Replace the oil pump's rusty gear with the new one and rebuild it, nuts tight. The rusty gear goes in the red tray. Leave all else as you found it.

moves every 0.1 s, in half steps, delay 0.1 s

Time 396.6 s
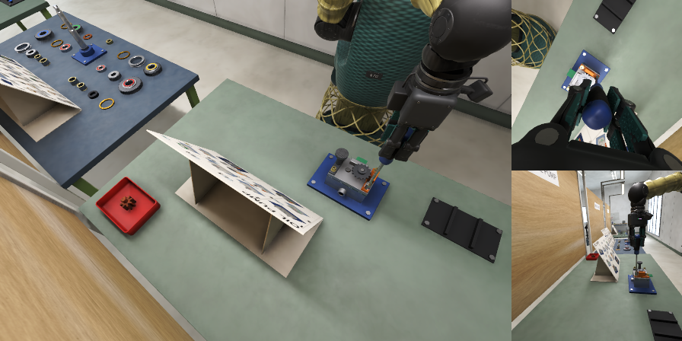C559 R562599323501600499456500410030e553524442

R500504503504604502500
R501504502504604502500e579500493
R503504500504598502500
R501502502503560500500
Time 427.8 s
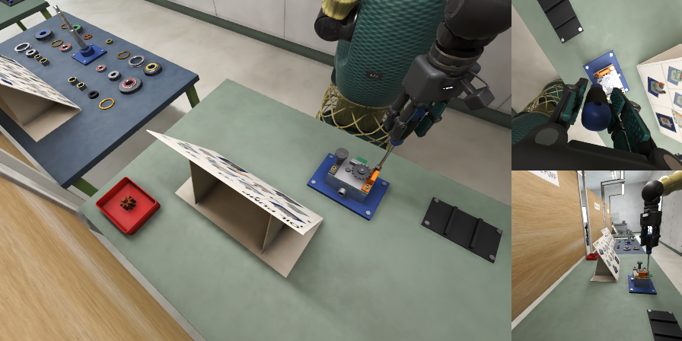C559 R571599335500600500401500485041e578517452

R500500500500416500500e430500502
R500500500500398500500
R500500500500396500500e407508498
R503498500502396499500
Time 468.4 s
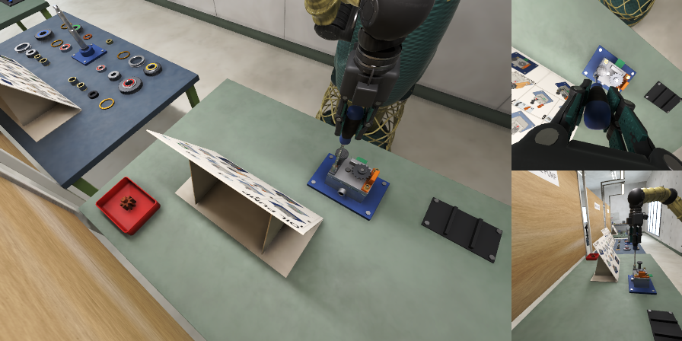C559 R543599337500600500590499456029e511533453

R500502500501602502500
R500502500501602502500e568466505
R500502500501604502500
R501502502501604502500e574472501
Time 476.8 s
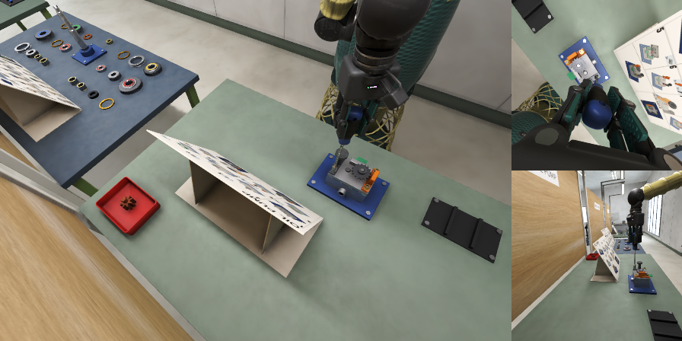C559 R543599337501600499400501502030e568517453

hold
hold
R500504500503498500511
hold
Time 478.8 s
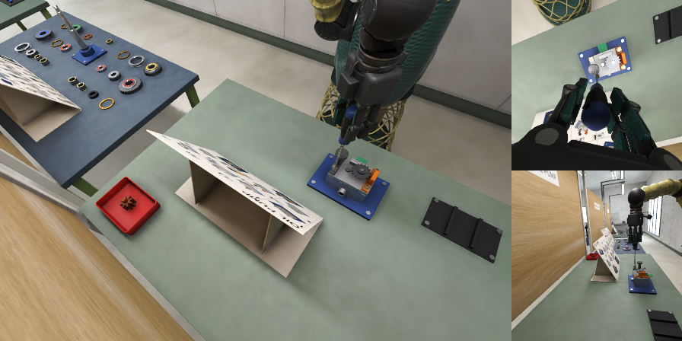C559 R543600337499600500538500407041e525525455

R502498499502398499500
R502500499500398500500e440540489
R500502500500396500500
R498500501502398499500
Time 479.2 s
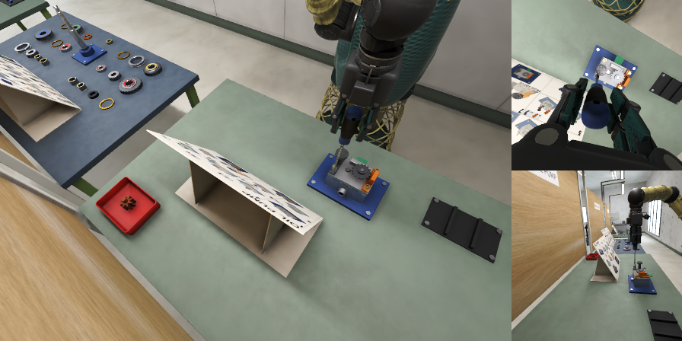C559 R543599337499600500592501461041e511533453

R503498500502398499500e452540485
R503500500500396500500
R500502500500398500500e457542484
R502500499502398499500
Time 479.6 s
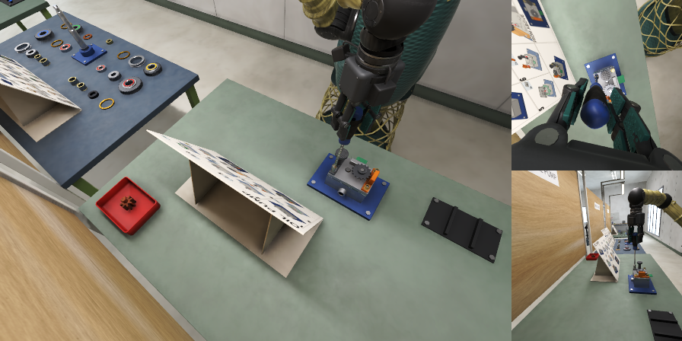C559 R543599337499600500593501537041e501541450

R502500499502396499500
R500500500500396500500e468540483
R501500502500398500500
R500500500500398500500e473540483
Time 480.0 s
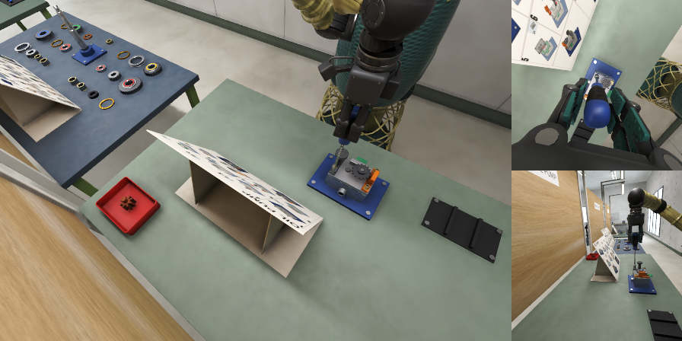C559 R543599337500600500540500592041e493550446

R502500499501404502500
R500500500501440502500
hold
hold
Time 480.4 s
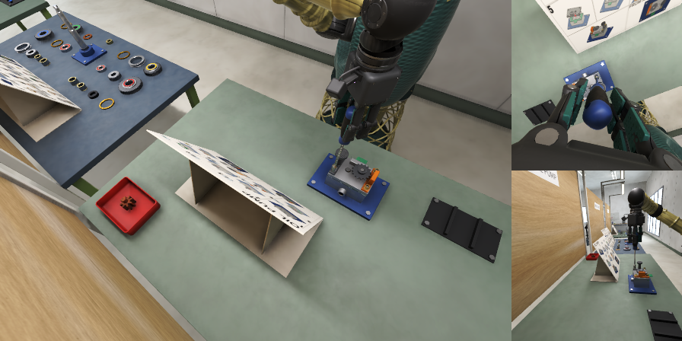C559 R543600337499600500478500597041e489557443

R501500502500500500500
R502500499500500500460
R500500500500500500460
R500500500500500500460
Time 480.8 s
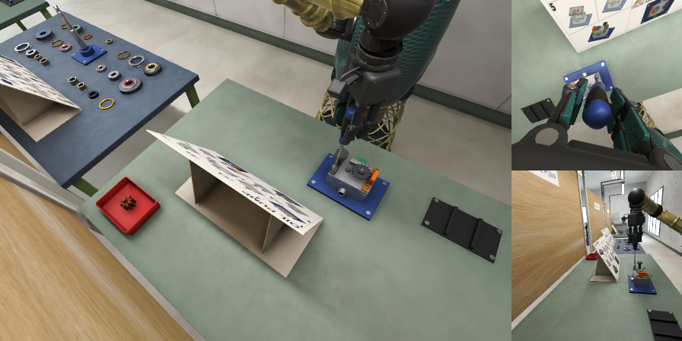C559 R543600337499600500476500597040e489557444

hold
R501500502500524500500e503498500
R503500500500564500500
R503500500500592500500e521468512
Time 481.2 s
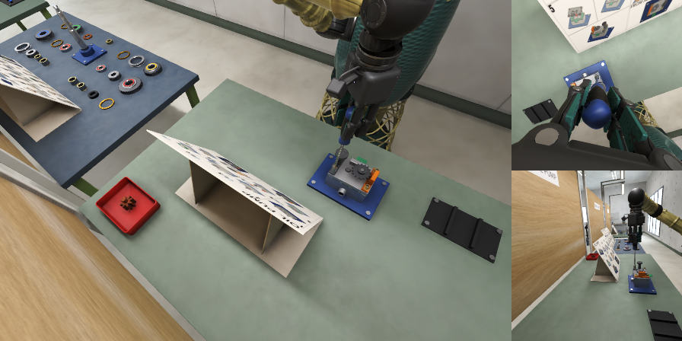C559 R543600337499600500483500599030e489556444

R502500499500602500500
R502500499500604500500e528462514
R500500500500604500500
R500500500500602500500
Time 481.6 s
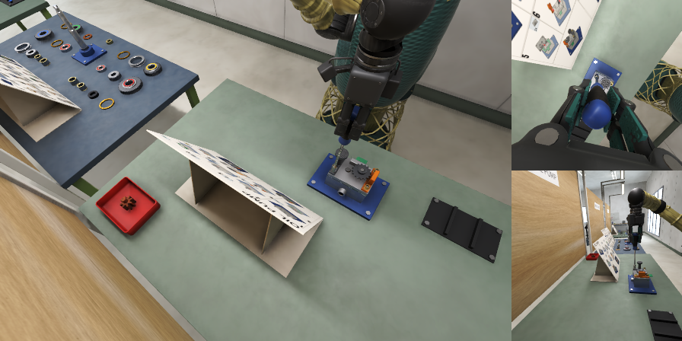C559 R543600337500600500554500584030e494549447

R500500500500602500500e538462515
R503500500501604502500
R502502499501604502500e543462511
R503502500501602502500
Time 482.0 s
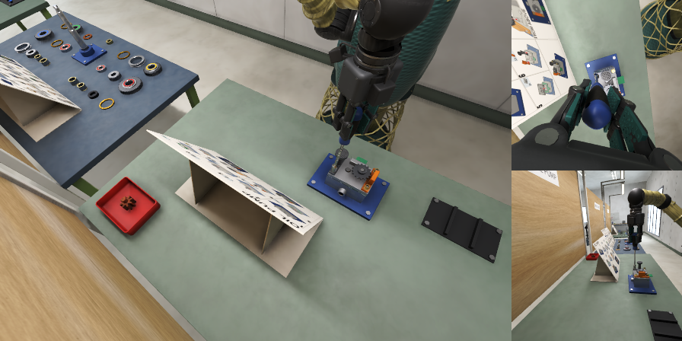C559 R543599337500600499597500522030e502540451

R500502500500602500500
R501502502500604500500e554462510
R503502500501602502500
R502502499503602500500e562466504
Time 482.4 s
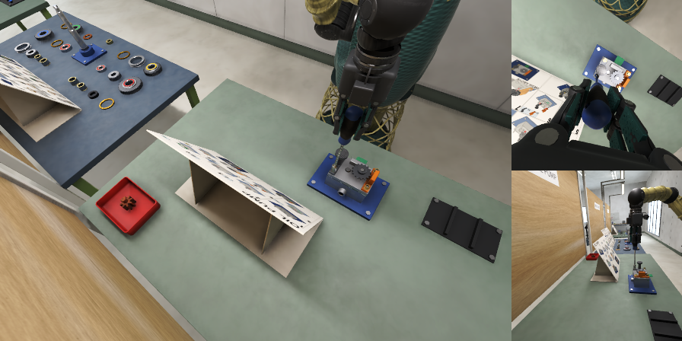C559 R543599337500600499585499447030e513531454

R502502499503604500500
R502502499501604502500e567468504
R503502500501602502500
R501502502501602502500
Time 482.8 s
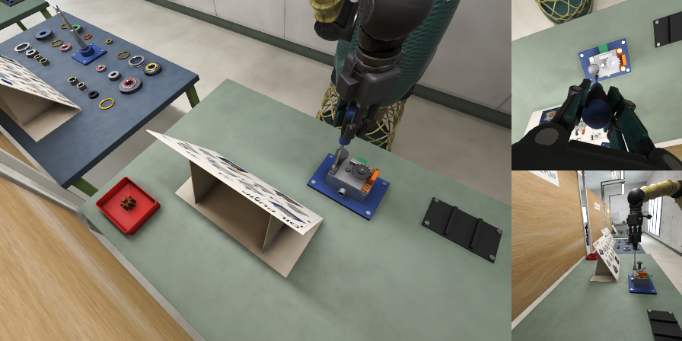C559 R543599337500600500523500403030e526524455

R500502500501604502500e580474499
R500504500501604502500
R500504500501602502500e584484494
R501504502502602503500
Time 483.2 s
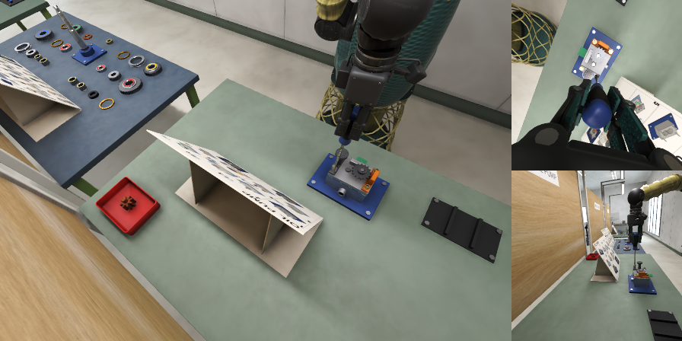C559 R543599337501600499448500414030e543518456

R501504502502602503500e591492486
R503504500502602503500
R500504500501604502500e589502480
R500504500501580502500
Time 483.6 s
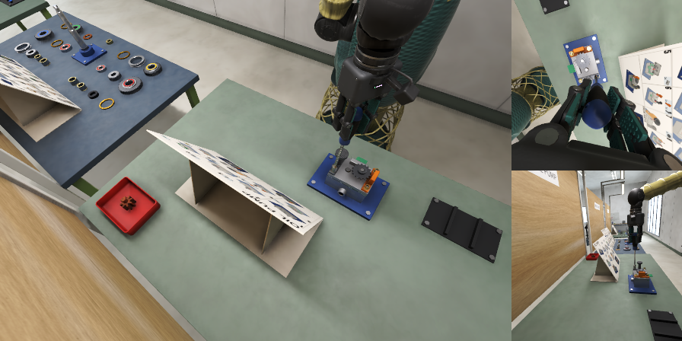C559 R543599337500600499403500475030e562516454

R501504502501538502500
hold
hold
hold
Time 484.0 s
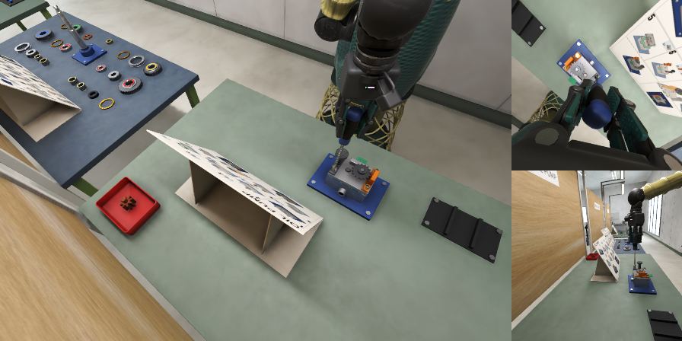C559 R543599337500600499401500512030e570517453

R502504499503498500512
hold
hold
hold
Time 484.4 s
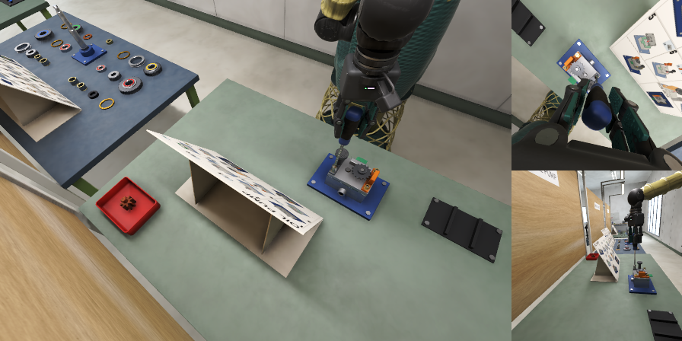C559 R543600337500600499401500512043e570517452

hold
R500502500
R500504500501476502500
R501504502500436500500
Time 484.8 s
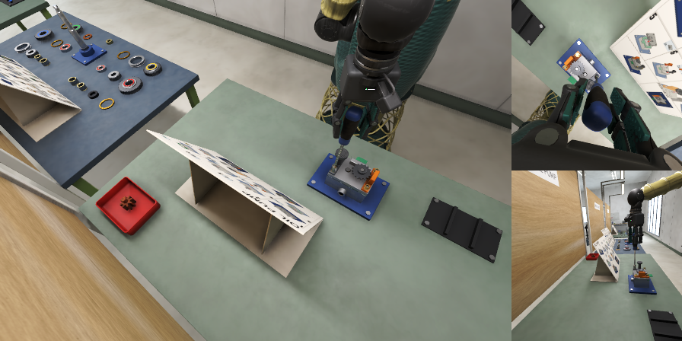C559 R543600337500600500401500511042e570517452

R500500500500408500500
R498500501500398500500e413500513
R500500500500396500500
R500498500502396499500
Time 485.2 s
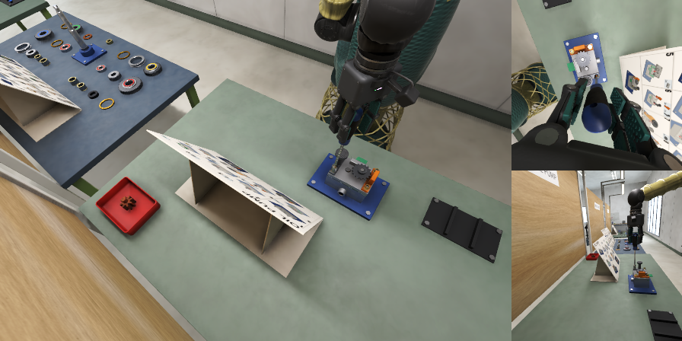C559 R543600337499600500412499453042e557517454

R500498500502398499500e413518506
R502500499500398500500
R500500500499396498500
R503498500502396499500e418526500
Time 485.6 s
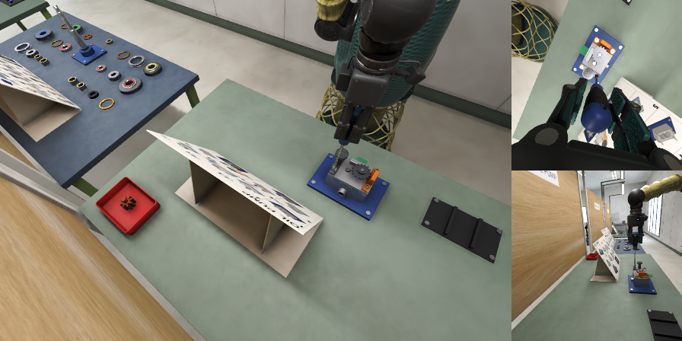C559 R543600337499600500471500404042e539520455

R503500500502398499500
R500502500502398499500e426534494
R500500500500398500500
R500498500500398500500e435538492
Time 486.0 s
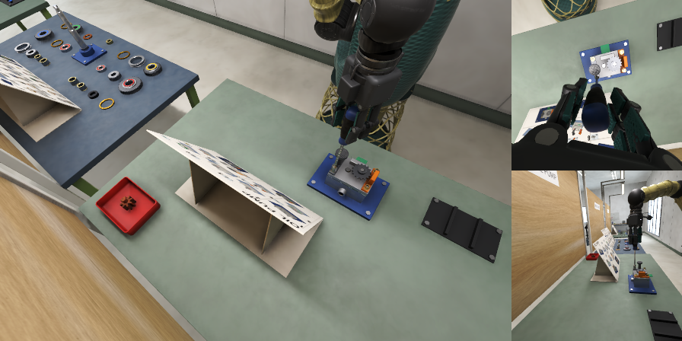C559 R543600337499600500547500412042e523526455

R502500499502398499500
R500500500502398499500
R500500500500398500500e446540487
R503500500500396500500
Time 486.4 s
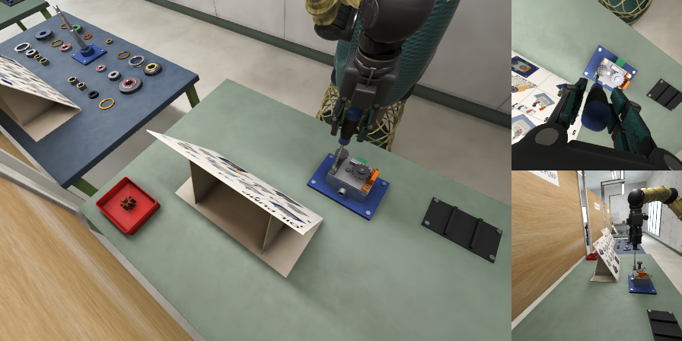C559 R543600337500600500595500470042e510534453

R500500500502396499500e454542484
R500500500502398499500
R502500499500398500500e461540484
R502500499500398500500
